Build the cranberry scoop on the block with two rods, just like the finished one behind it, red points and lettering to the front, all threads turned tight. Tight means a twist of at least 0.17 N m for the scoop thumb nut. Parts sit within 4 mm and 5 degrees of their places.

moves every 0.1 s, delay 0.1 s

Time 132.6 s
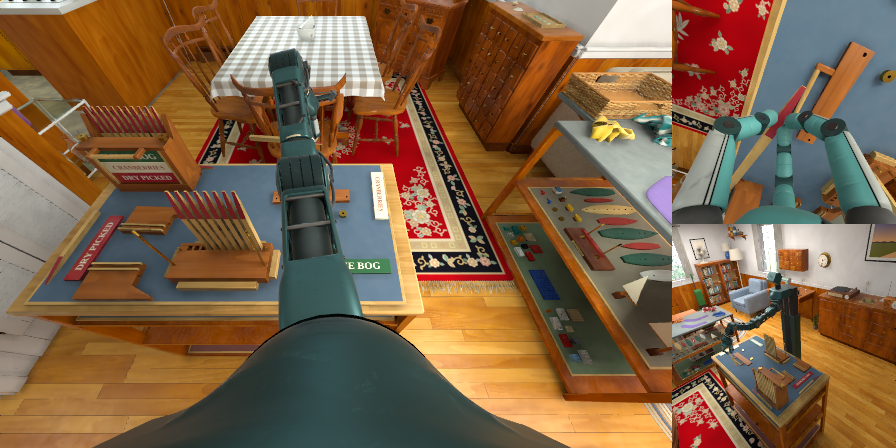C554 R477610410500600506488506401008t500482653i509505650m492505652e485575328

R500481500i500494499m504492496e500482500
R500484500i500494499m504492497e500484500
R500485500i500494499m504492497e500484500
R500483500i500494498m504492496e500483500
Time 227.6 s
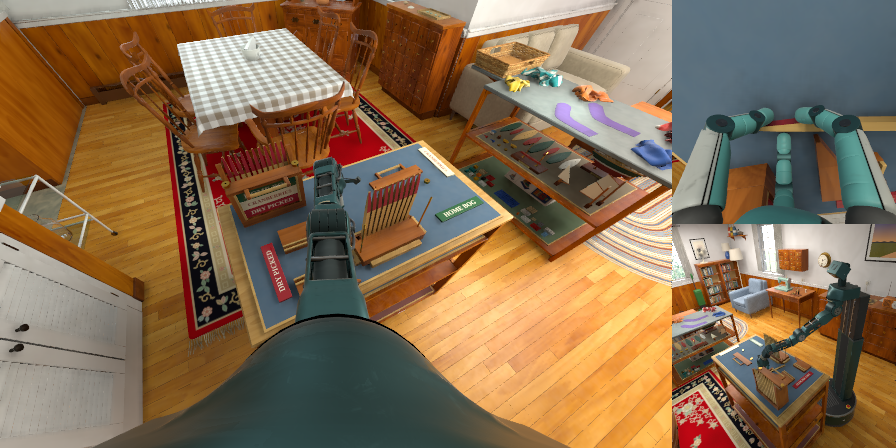C554 R495676401494600499467497405031t500477652i521512652m479512652e496604321

Rt500504500i497498500m504498500
hold
Rt500505500i497498500m504498500
Rt500505500i497498500m504498500
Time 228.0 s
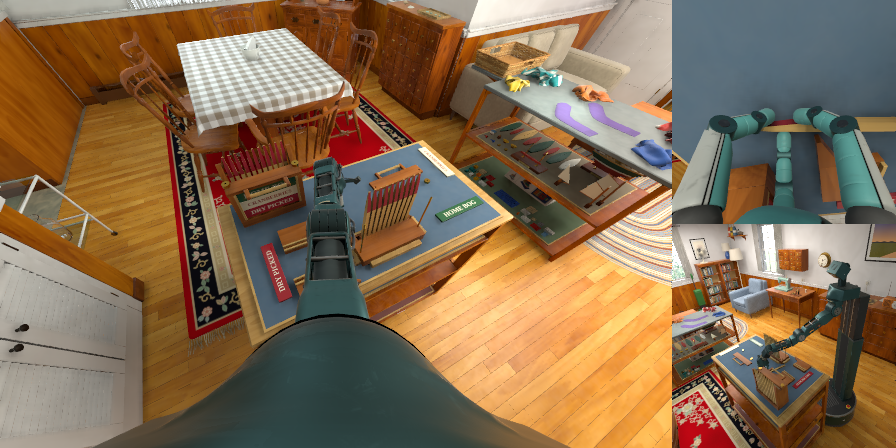C554 R495676401494600499467497405024t500479653i518511652m483510652e496604320

Rt500505500i497498501m504498500
Rt500506500i496498501m505497500
Rt500506500i496497500m500500499
Rt500506499i495497499m499500499
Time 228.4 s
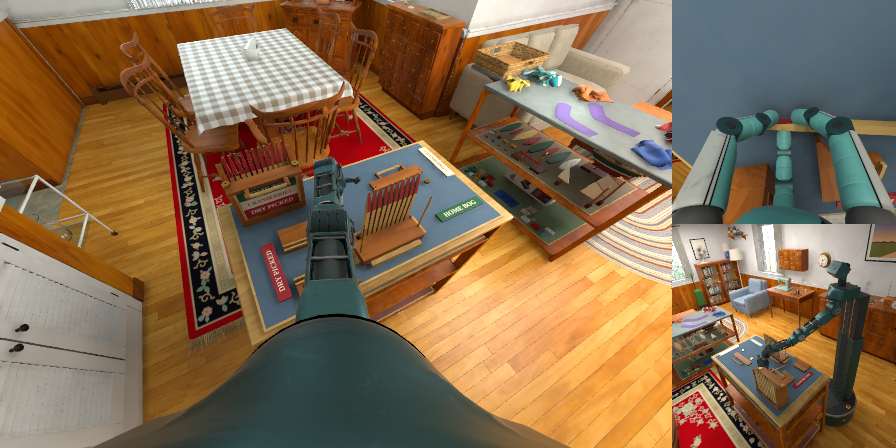C554 R495676401494600499468497405017t500485653i516509653m485508653e496604321

Rt500500499i494497499
R499502499500500500500
R499502499i495497500
Ri495497500
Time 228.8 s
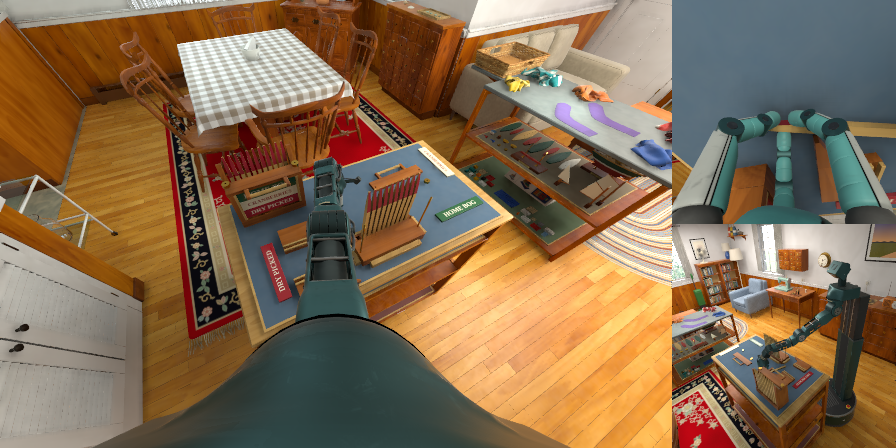C554 R495676401495600499467498405016t500485652i513507653m484509653e496605320

Ri494497499
R498503500i493496499
Ri493496499m501500500
Ri493496498
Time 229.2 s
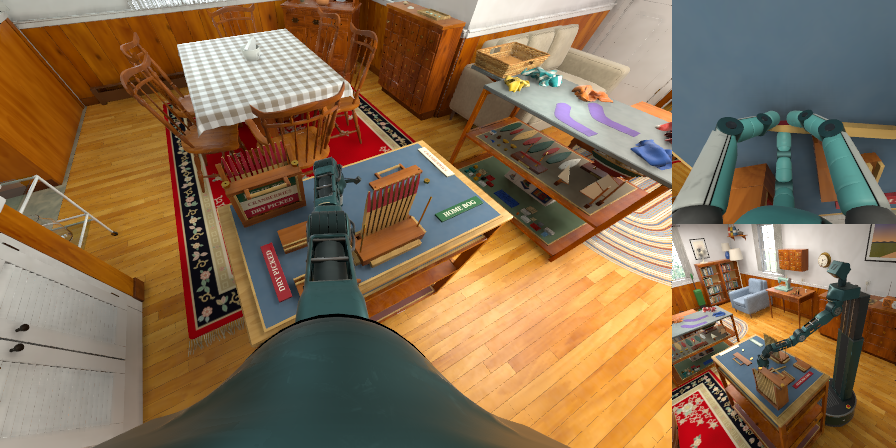C554 R495676401495600499467498405015t500485652i511506655m483510653e496605321

Rt500502499i493496496m504497498
Rt500506497i491495493m509495495
Rt500508496i488493491m513493493
Ri489494493m512493494
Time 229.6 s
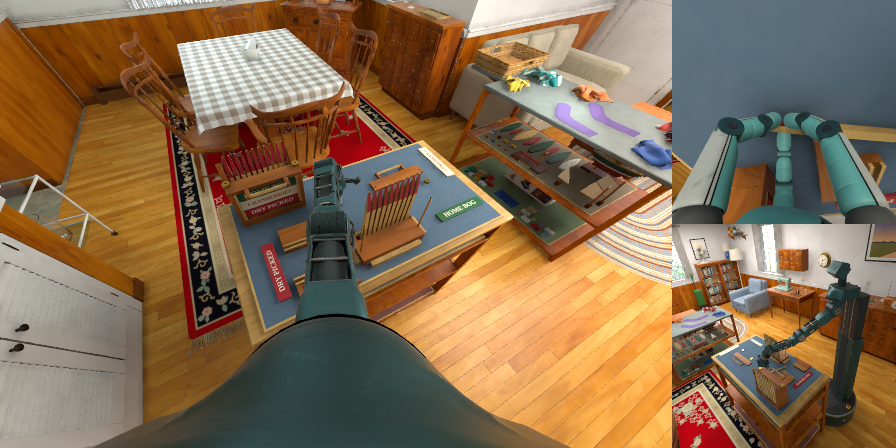C554 R495677401495600499467497405008t500490650i507504652m484509652e496605320

hold
Rt500502499
hold
hold
R500493500
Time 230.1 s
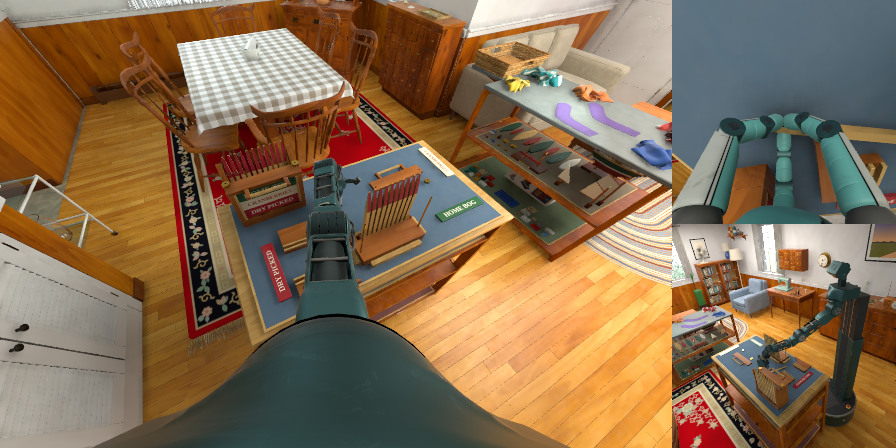C554 R495677401494600499468497405007t500491649i507504651m484509652e496605320

R501484501501501499500
R504478500503502495500i490495494
R508477498506505491500t500503499
R512477493511509486500
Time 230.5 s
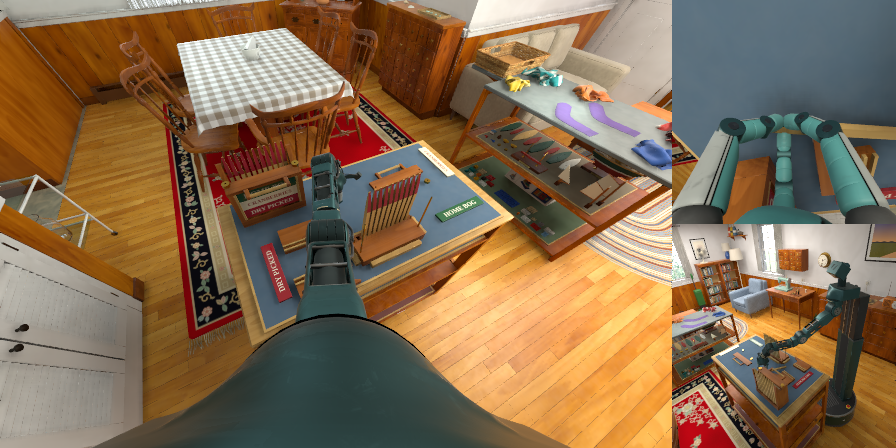C554 R497669400501600504464504407007t500491649i506504651m484509652e495612316

R516476488515512482500
R515473482518515481500
R511469478519516481500
R508467474520516482500
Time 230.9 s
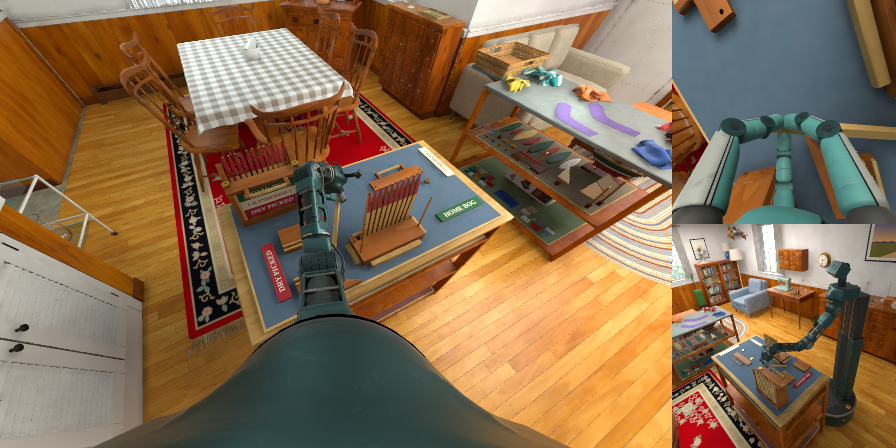C554 R504657394530592526451538421007t500491650i506504651m484509652e489627302

R505466471521516483500
R503467469523516484500
R502467468524515485500
R502468466524514486500
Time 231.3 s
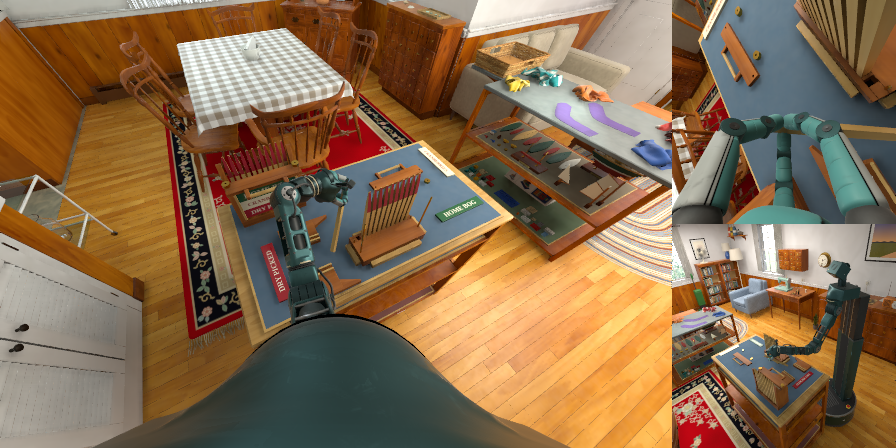C554 R507641381557570543449571452007t500491650i506504651m484509652e485636289

R502469466525513486500
R503471466526511485500
R503472466526510485500
R504473466526510486500
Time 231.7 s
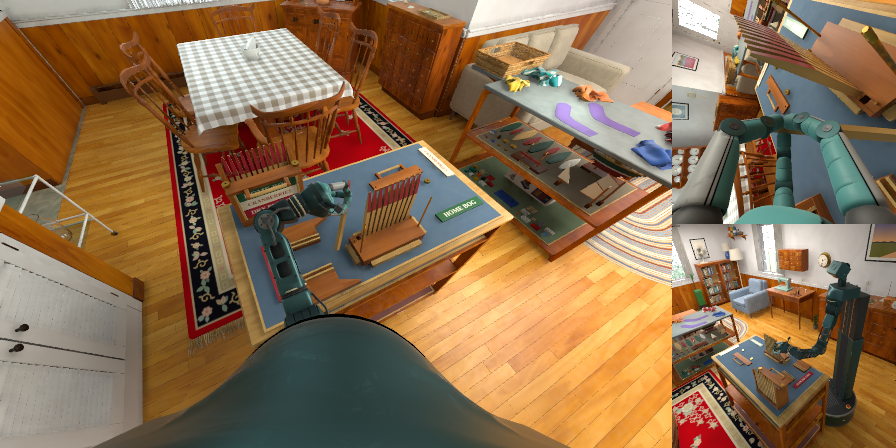C554 R508628366576537553461592492007t500491650i506504651m484509652e485642277

R505474467527509486500
R506478470526507485500
R508483475524506486500
R510496490517505490500
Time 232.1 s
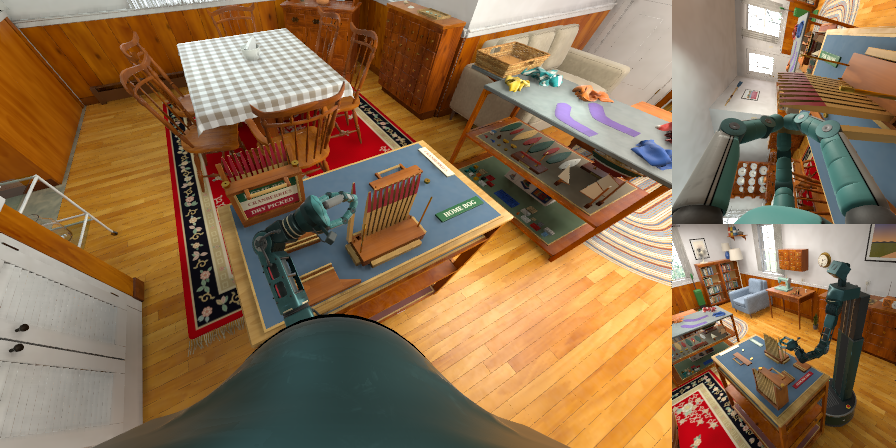C554 R512617353586500551481593532007t500491650i506504651m484509652e487645271

R510509505509503494500
R507512511504501497500
R504510509
R502505505
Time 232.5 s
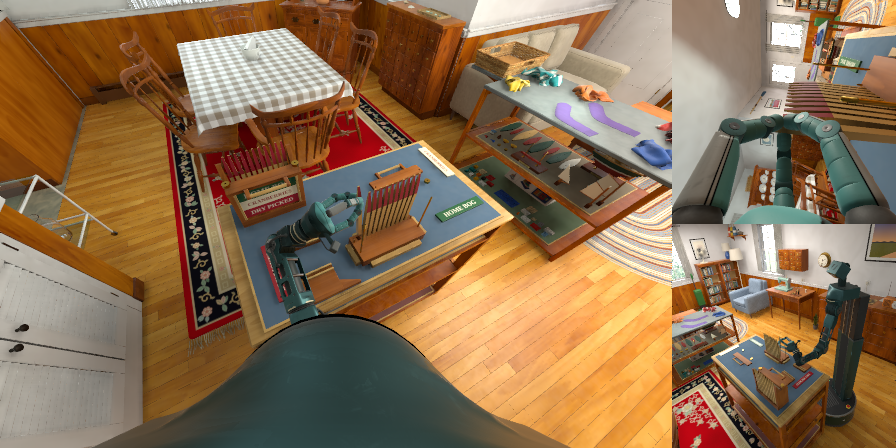C554 R515620355587491549487591540007t500491650i506504651m484509652e488644273

R501501501
hold
hold
hold
R500502501498500500500
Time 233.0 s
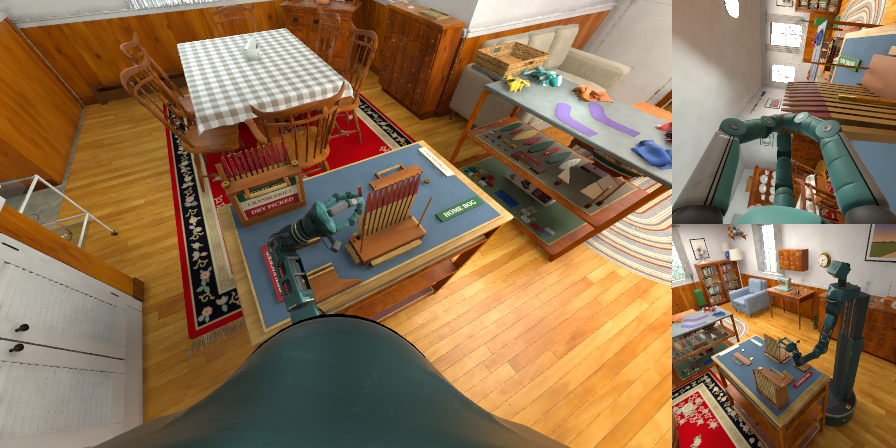C554 R515621356587491549487591540007t500491650i506504651m484509652e488644274

R500504500496499501500
R500504500496499501500
R500503499497499501500
hold
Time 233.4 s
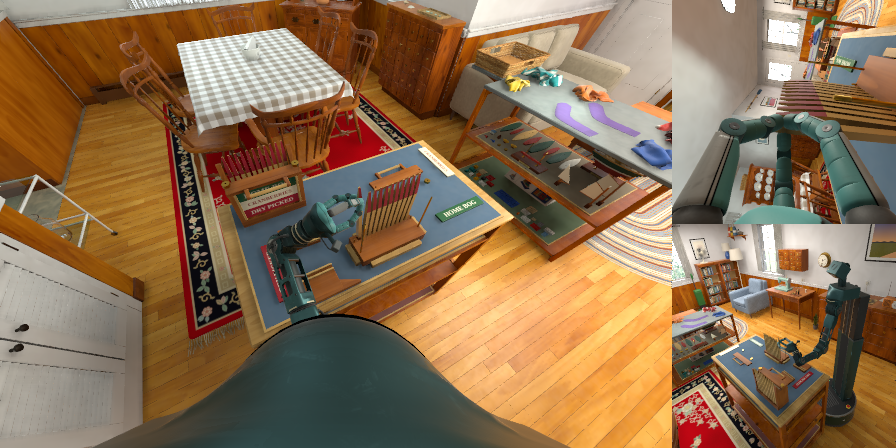C554 R515622356586494550486592536007t500491650i506504651m484509652e488645272

hold
hold
R500503501
R501506501
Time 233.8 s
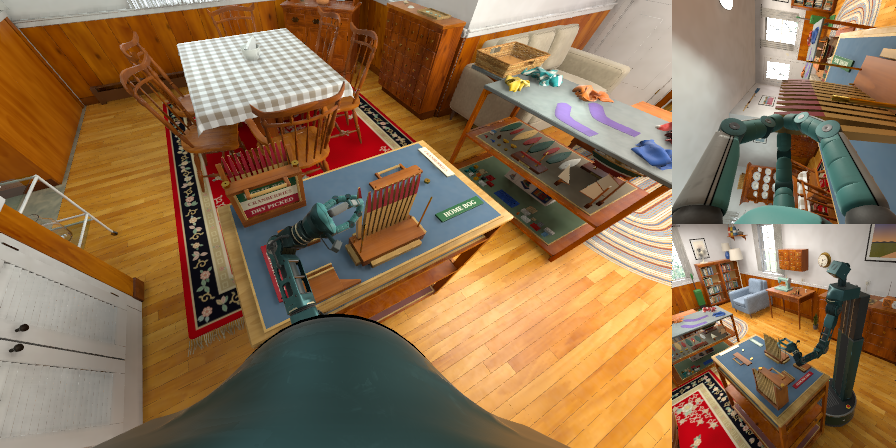C554 R515623356586495551485593535007t500491650i506504651m484509652e488645272

R501507501
R502507500
R502508501499500501500
R503509501499500502500
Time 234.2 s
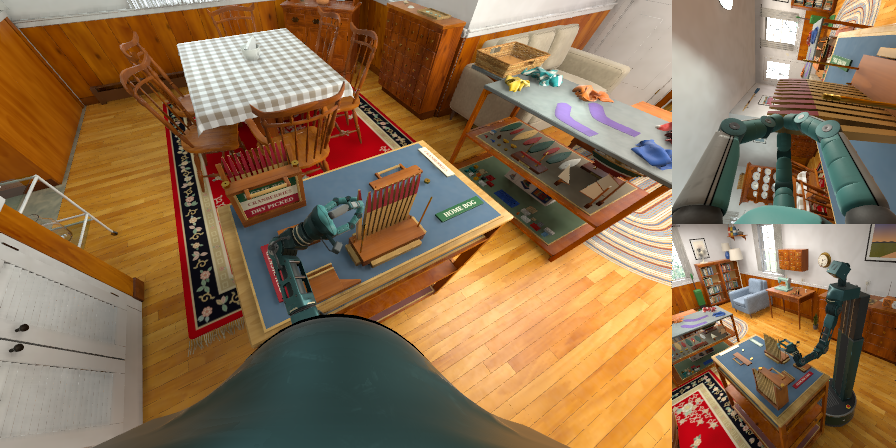C554 R516626356586495551485593535007t500491650i506504651m484509652e489645272

R503510502499500503500
R504510502
R502506501499500501500
hold
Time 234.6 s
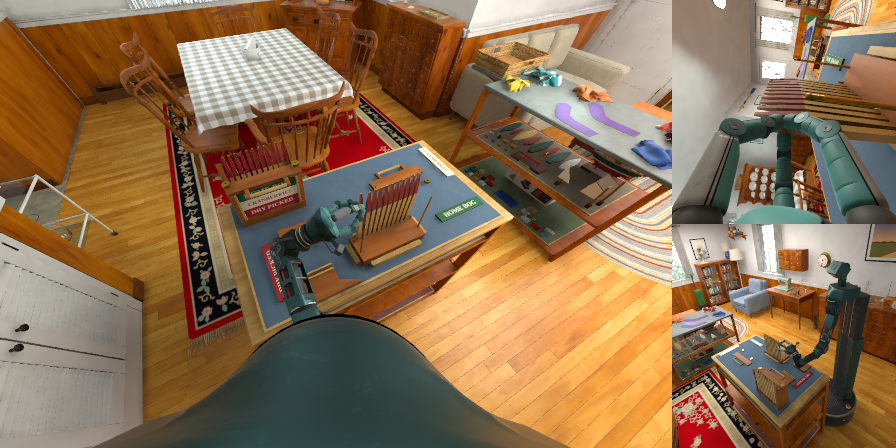C554 R517630357586498551482593533007t500491650i506504651m484509652e489645272

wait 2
Rt500501499i492496495m510494495
Rt500496501i500500498m505497497
Rt500490503i509505501m500500499
Rt500489502i512507501m498501500
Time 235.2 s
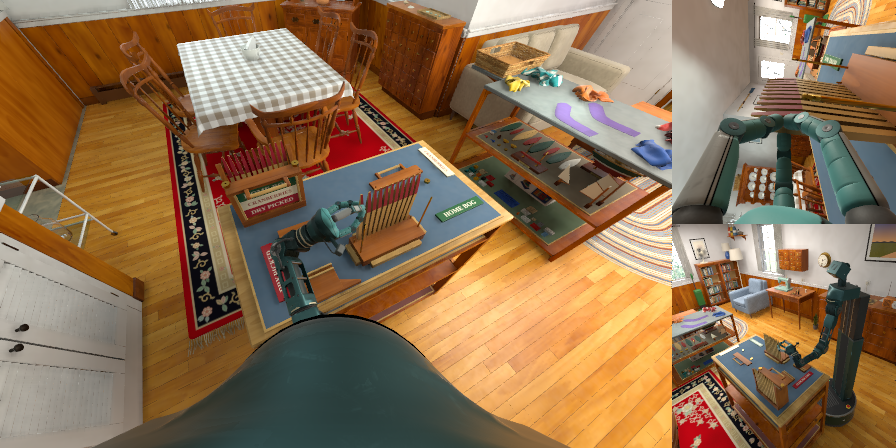C554 R517630357586499551482593533009t500489650i507504651m484510652e489645272

Rt500491502i512507502
Rm498501501
Rt500499500i502501500
hold
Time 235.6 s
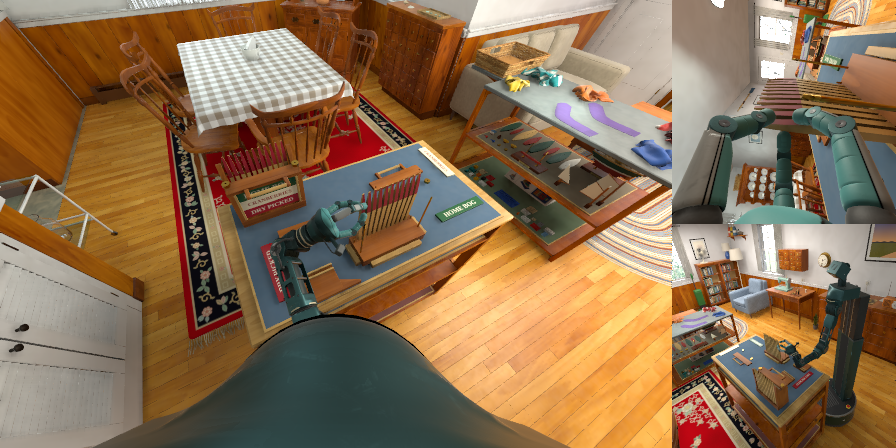C554 R517630357586499551482593533027t500478653i520511653m482511652e489645272

hold
hold
R495498498
R486496494501499501500
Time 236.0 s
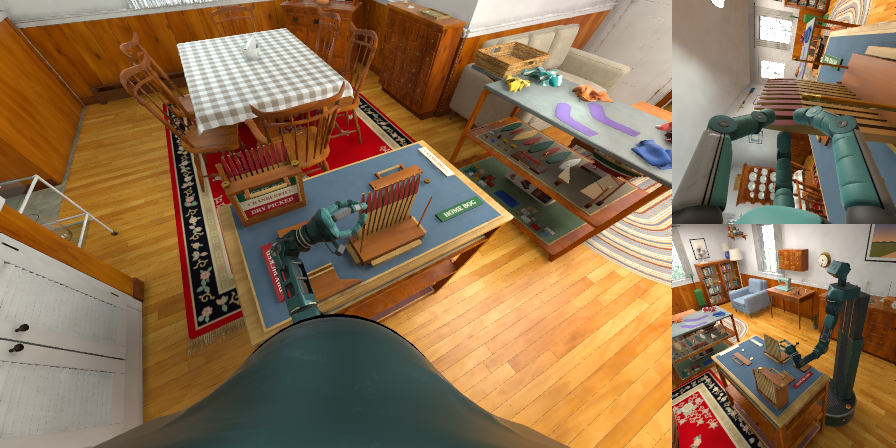C554 R517630357586499551482593533026t500479652i519511652m481511653e489645272

R478493497506496504500t500494500i505503500m495503500
R474491507513493509500t500488500i510506500m490506500
R474490520519490515500t500484500i514508500m486508499
R476490529524488518500t500482500i515509500m484509500
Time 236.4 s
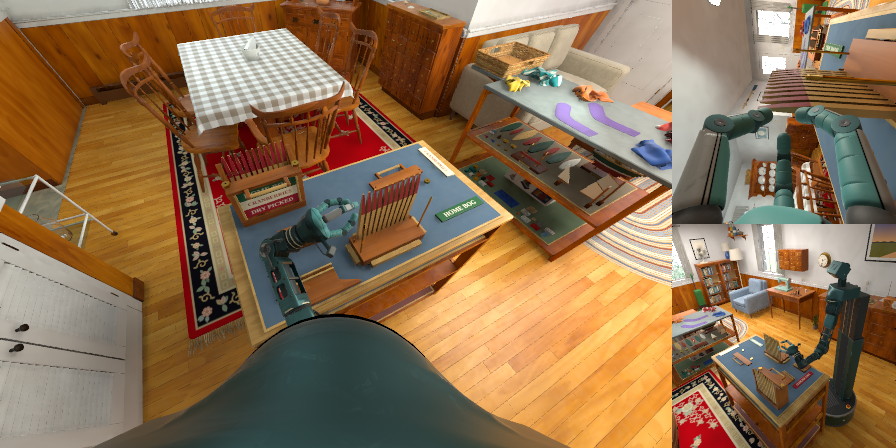C554 R507627358582500557470585543041t500471652i525514652m475514653e484643276

R480491533526488520500t500482500i516509500m484509500
R484494533526489521500t500482500i516509500m484509500
R489497530526491522500t500483500i516509500m484509500
R494501526526492523500t500483500i516509500m483510500
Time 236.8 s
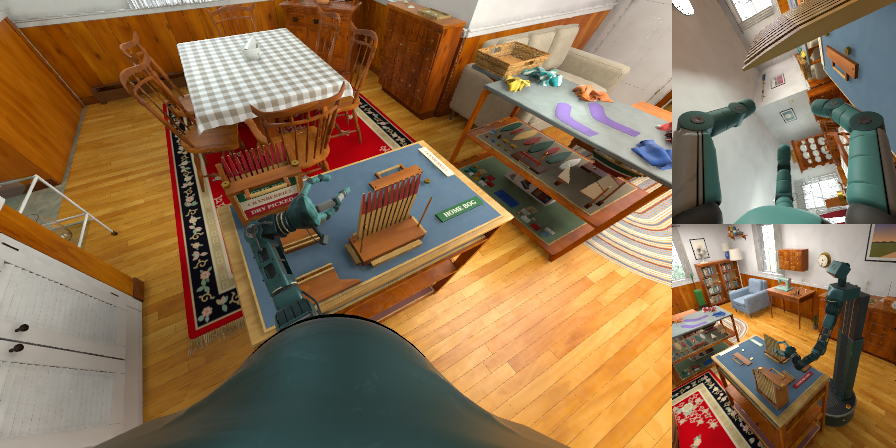C554 R499624372572498570441551562085t500448652i544525652m457525653e478636286

R500505522525494524500t500482500i516509500m483510500
R505509519525497525500t500486500i512507500
R509511515524499526500
R512513511524501527500
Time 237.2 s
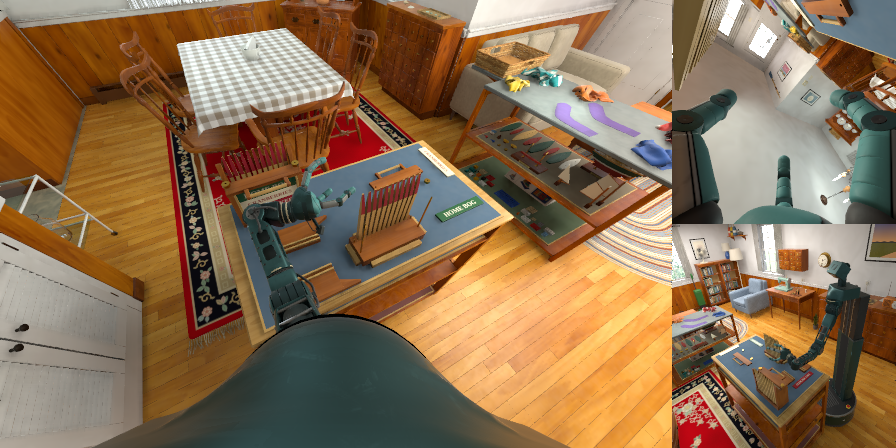C554 R499627381568495573427500568126t500428653i561535653m438536653e476631293

R513514507523503527500
R513514505522505527500t500501500
R513514503521506528500
R512513502520508528500
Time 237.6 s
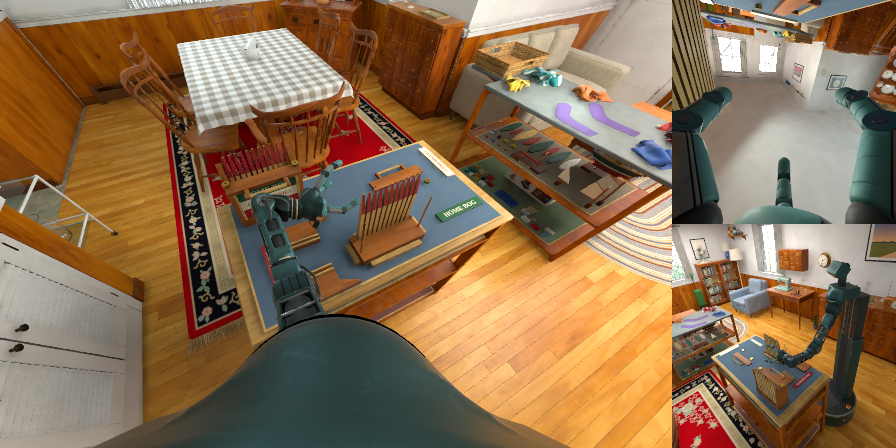C554 R505633384573499568441450563129t500427653i563536653m437536653e478629296

R511513502518509529500
R509513502517511529500
R508513502516512529500
R506513502516513529500
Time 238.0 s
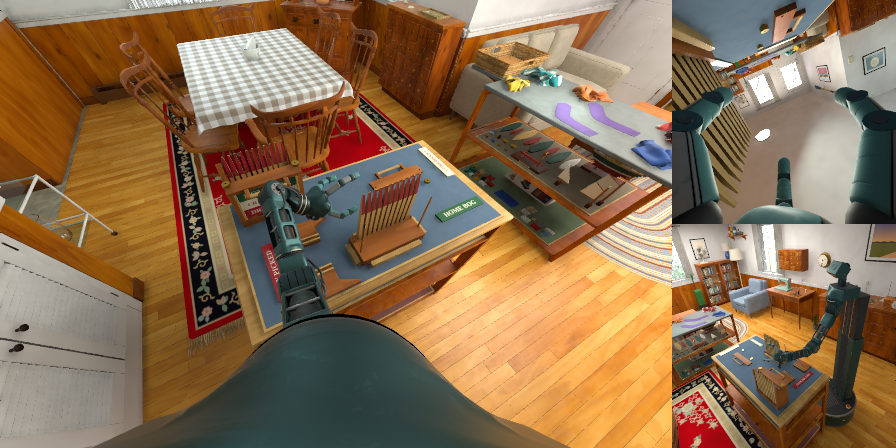C554 R509639385580515558479416550129t500427653i563536653m437536653e481628299

R504512503515513529500
R502512504514514529500
R500512503513515529500
R497511502512515530500
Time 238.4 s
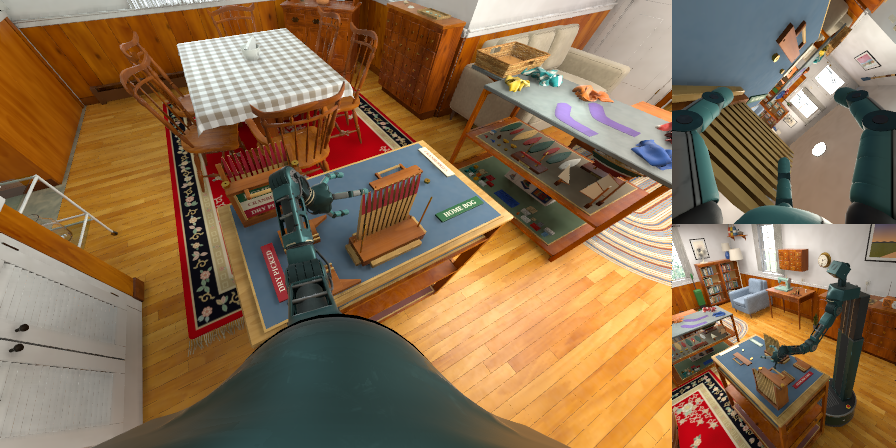C554 R511645386580538547527408529129t500427653i563536653m437536653e486625303

R492510500511516530500
R486510497510517529500
R481511493509517529500
R477512489506518529500
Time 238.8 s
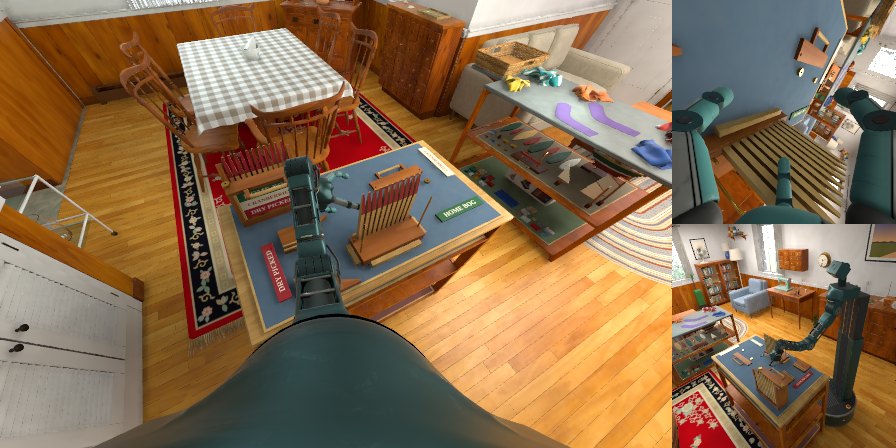C554 R506650385568564536568427502129t500427653i563536653m437536653e490626304

R472511486504520529500
R469511485501522529500
R466511483498522528500
R464509482496522527500
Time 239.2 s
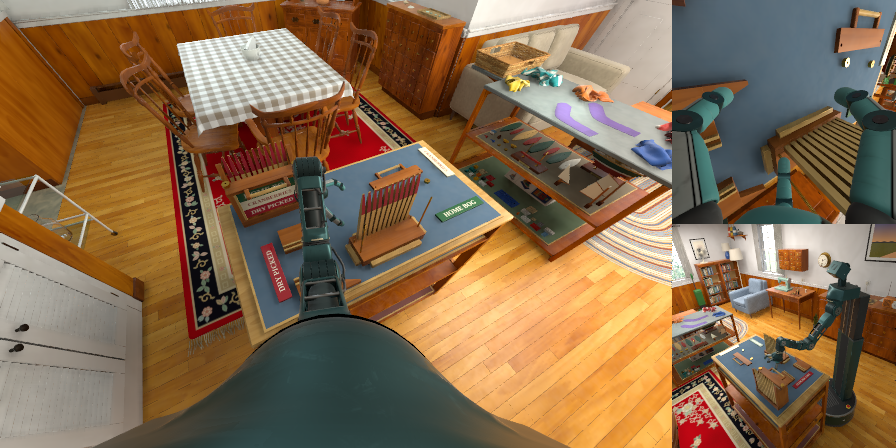C554 R493656379544587522589462474129t500427653i563536653m437536653e492627302

R461509481494522527500
R458509479493521526500
R463513481493518522500
R473519487495512515500
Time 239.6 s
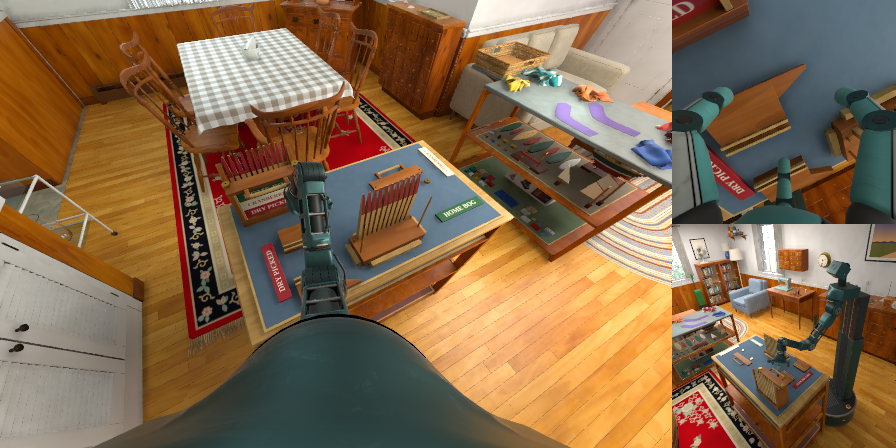C554 R474660370511599505585493448129t500427653i563536653m437536653e492631298

R485521492497507509500
R494518496
R500511499
R501505500
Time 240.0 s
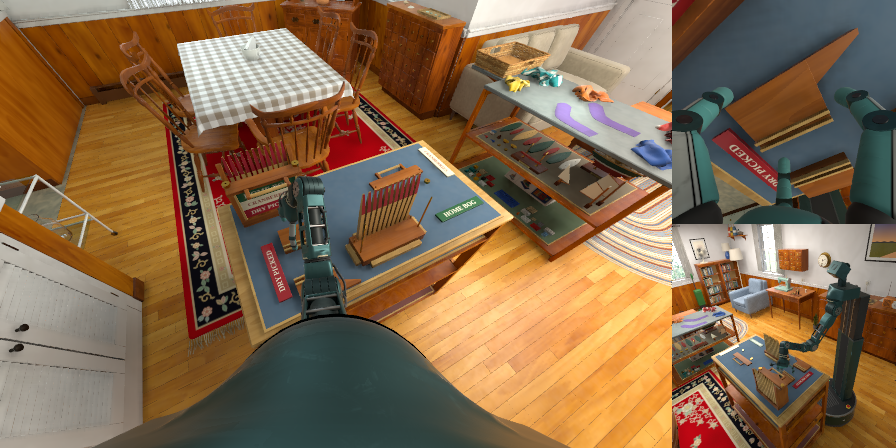C554 R468668366500600501580500441129t500427653i563536653m437536653e492634294

hold
R500500500
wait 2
R500507500499500500500
R500514500
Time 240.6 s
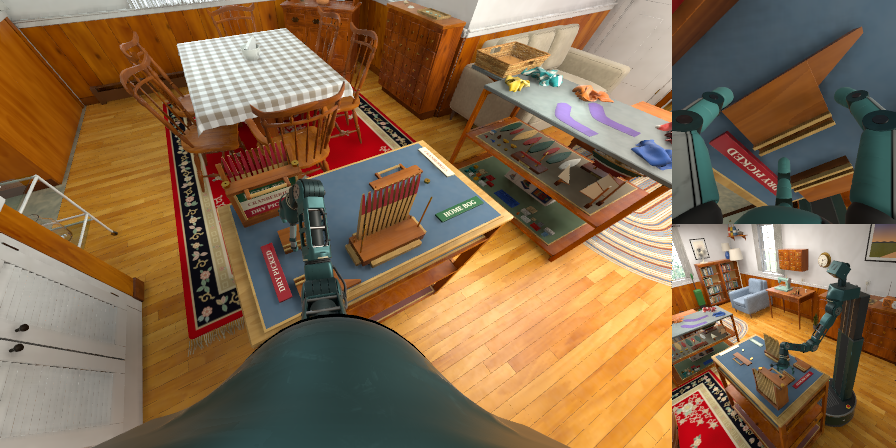C554 R469669367500600501581500441129t500427653i563536653m437536653e492634294

R500517500
R500516500
R500509500
hold
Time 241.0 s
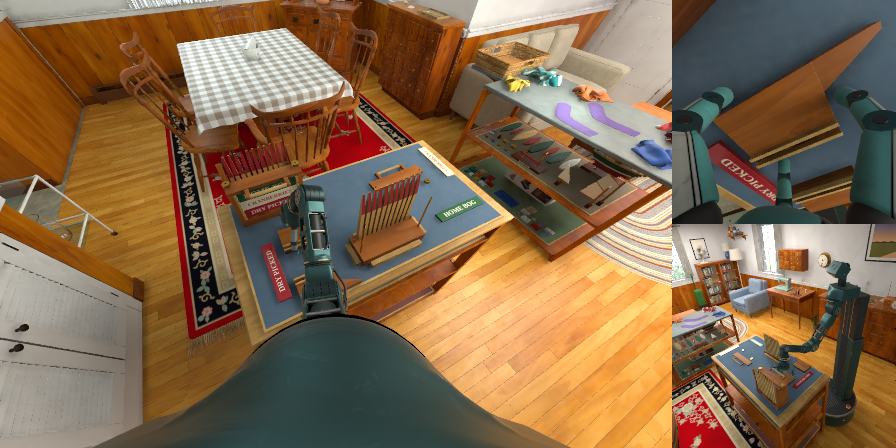C554 R469676366500600499580499441129t500427653i563536653m437536653e492635293

hold
Rt500503500i498499500m502499500
Rt500505500i496498500m504498500
hold
Rt500503500i496498500m504498500
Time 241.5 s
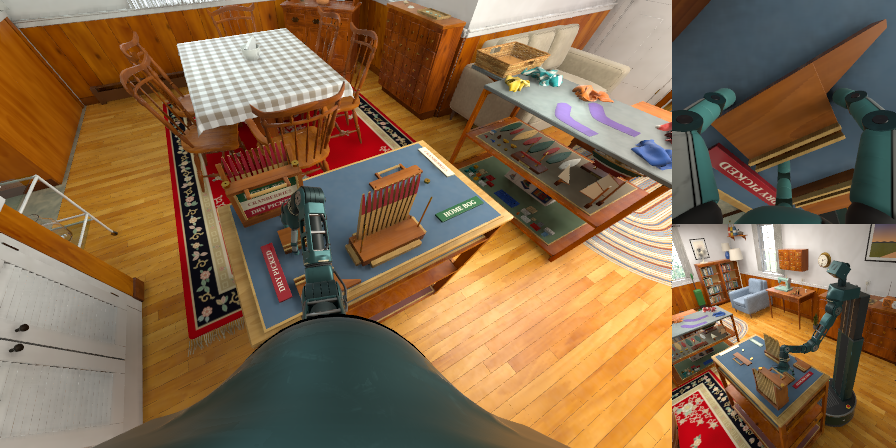C554 R469676366500600500581500441120t500432653i559534653m441534653e492635293

Rt500502500i496498500m504498500
Rt500502500i496498500m504498500
Rt500503500i496498500m504498500
Rt500503500i496498500m504498500
Rt500503500i496498500m504498500
R500500500t500503500i501500500m500500499
Rt500505500i493496500m507496500
Rt500511501i484491500m516491500
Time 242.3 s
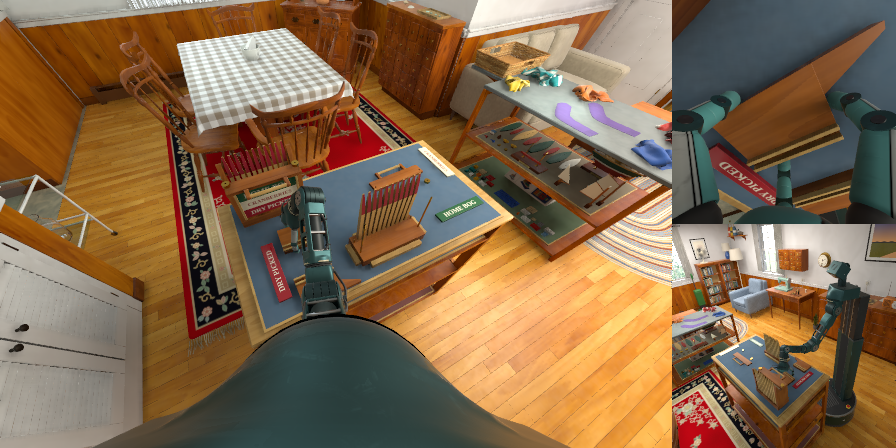C554 R469676366500600500581500441110t500436652i555531652m446531652e492635293

Rt500516500i477487499m523487499
R500500500t500516500
Ri483490499
Rt500517500i485491499
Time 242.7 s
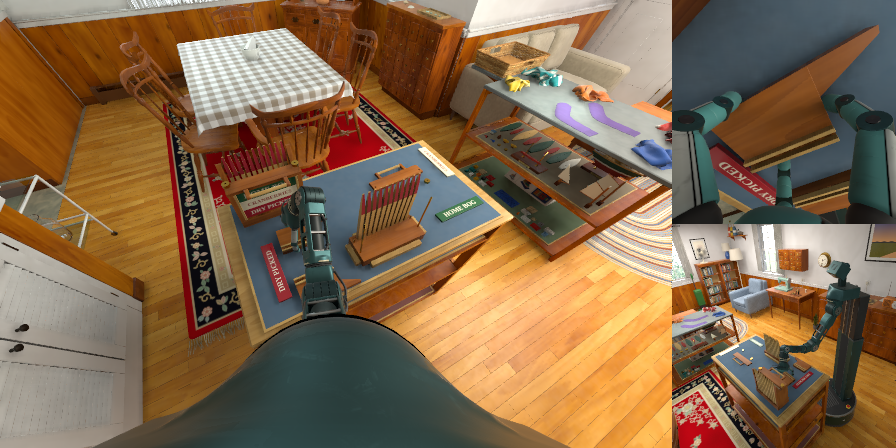C554 R469676367500600500581500441103t500437653i549528653m448530652e492635293

Rm521487499
R500499500m521487499
R501491501m520486499
R504481502502499499500m520486499
R513474505508498494500m520486499
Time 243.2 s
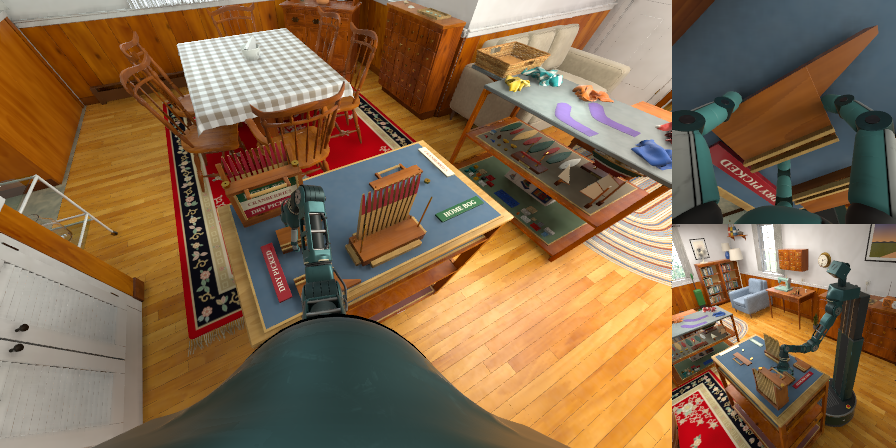C554 R469672367501600501581500441103t500437653i549528653m448530653e493634293

R521473507514497489500m520486499
R522477509518494483500i486491499m520485499
R520481509520492479500i486491499m520485499
R513484509521491477500i486491499m519485499
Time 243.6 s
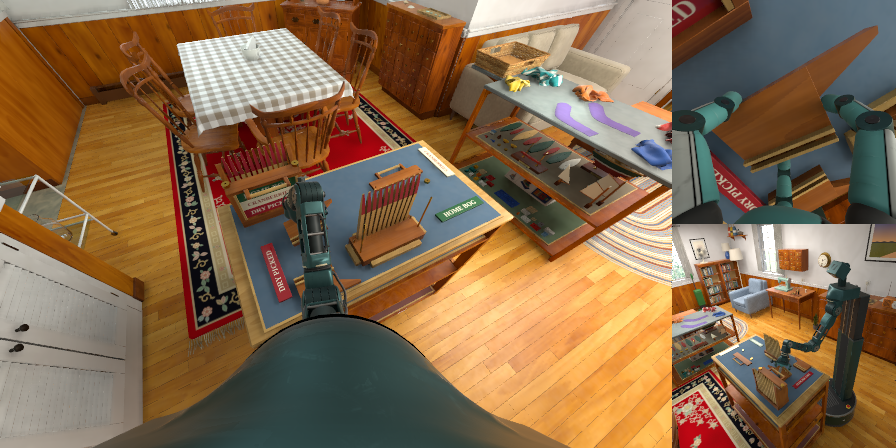C554 R479662371522594527585495447103t500437653i549528653m448530653e492637289

R507487507520491476500i486491499m519484498
R503488505520491476500i486491499m519484498
R502488503520490476500i486491499m519484498
R501488501520490476500i486491499m519483498
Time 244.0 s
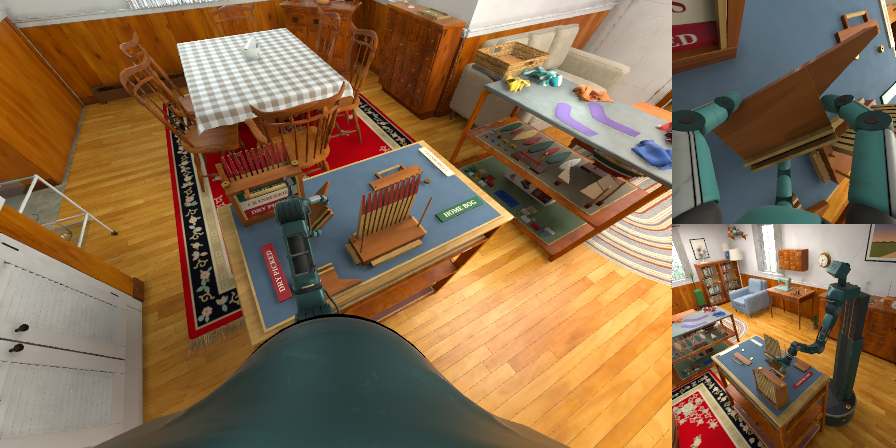C554 R482656375546568557587478456103t500437653i548528653m448530653e489643278

R500489500520491476500t499516500i487491499m519483498
R499489499520491476500i487491499m519483498
R499489498519490476500t499517500i487491499m518482498
R500490498519490477500t499517500i488492499m518482498
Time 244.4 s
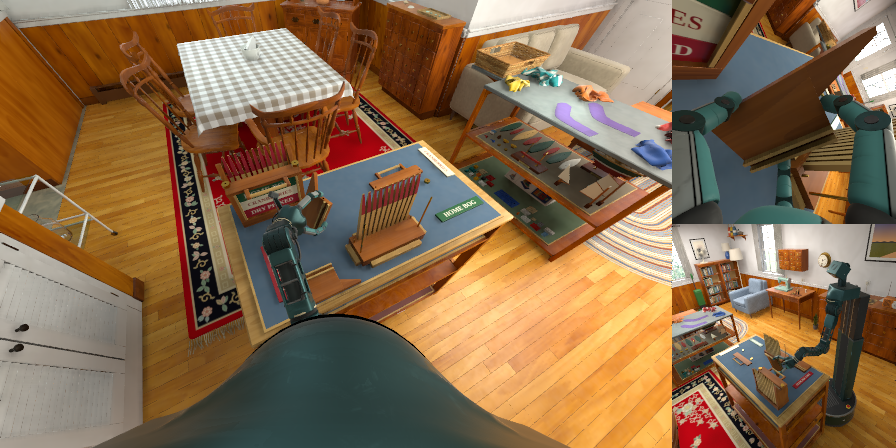C554 R482650375554529579582460459103t500437653i548528653m448530653e491647265

R500494497518491479500t499517500i488492499m518482498
R500508497513494485500t499517500i488492499m518481498
R499520499507496491500t499517500i489492499m518481498
R499521500t499517500i489492499m518481498
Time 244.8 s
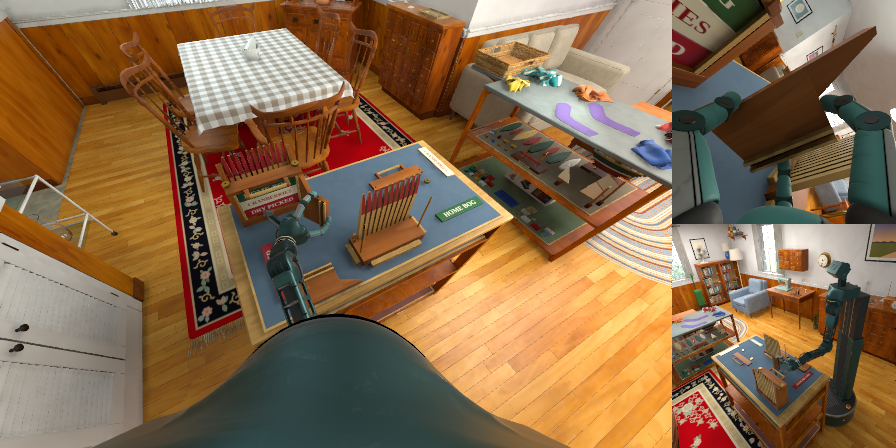C554 R481652375549500587575449458103t500437653i548528653m448530653e494649257

R500515500t499517500i489492499m518481498
R500507499500500500500t499518500i489492499m518481498
Rt499518500i490493499m518480498
Rt499518500i490493499m518480498
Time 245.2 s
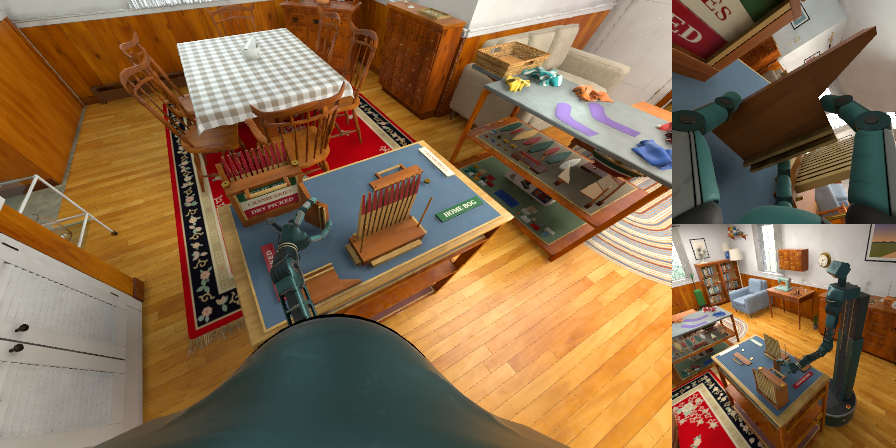C554 R481656374549499587575449458103t500437653i548528653m448530653e494649257

Rt499517500i490493499m518480498
Rt499517500i490493499m518480498
Rt499518499i491493499m518479497
R500501500t499518499i491493499m518479497
R501504500t499517499i491493499m517479497
R501508501499500501500t499516500i491493499m516480498
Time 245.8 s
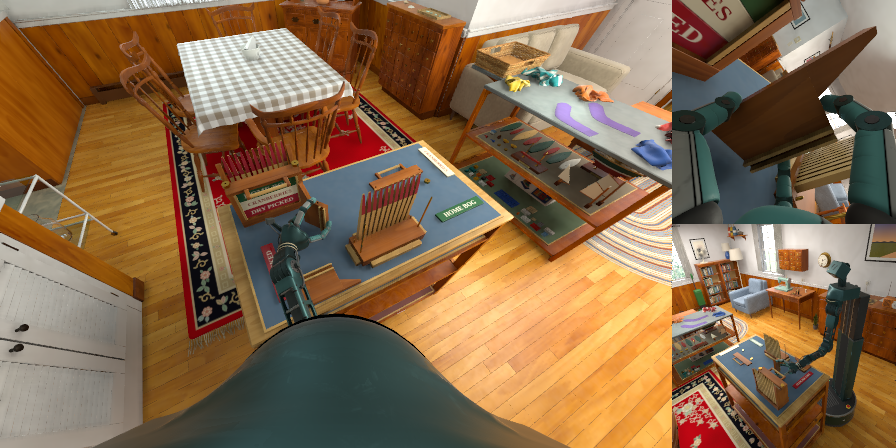C554 R481656374549499587575449458103t500437653i548528653m448530653e494649257

R500510500t499516500i492493499m517480498
R500509500t499517500i492494499m518479498
R500506500t499517500i492494500m518479498
R500502500t499517500i492493500m517479498
